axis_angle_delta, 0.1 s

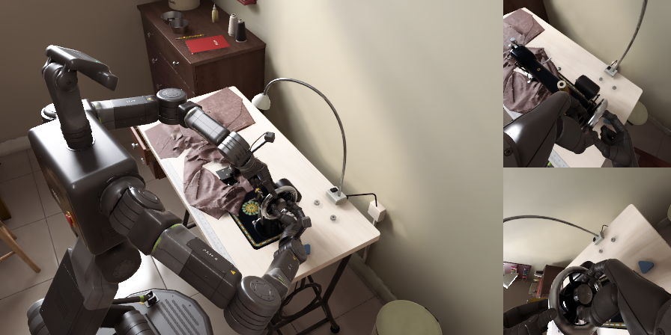R 465 -239 945, 17 98 0, 87 -16 -47, 44, tips 11 16 124, 25 75 125, 6 75 125, -10 41 58, -22 41 53. L 447 -216 1003, 12 -66 -75, -61 -64 47, 14, tips 17 -26 124, 15 -67 125, 7 -44 65, -9 -41 58, -22 -41 53. Base. Camera -204 -904 1967, 47 57 -67, 77 -63 0

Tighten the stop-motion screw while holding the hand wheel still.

right position: 0.0 0.1 0.0; rotation: 0.14 -0.06 0.99 0.1; gripper: 4.5; thumb: 0.4 0.0 0.0; index: -0.1 0.1 0.0; middle: 0.0 0.1 0.0; ring: 0.0 -0.1 0.4; little: 0.0 -0.1 0.3
left position: 0.0 0.1 0.0; gripper: 1.5; thumb: -0.2 0.1 0.0; index: 0.0 -0.1 0.0; middle: -0.1 0.0 0.3; ring: 0.0 0.1 0.4; little: 0.0 0.1 0.4
base: 0.0 0.0 0.0
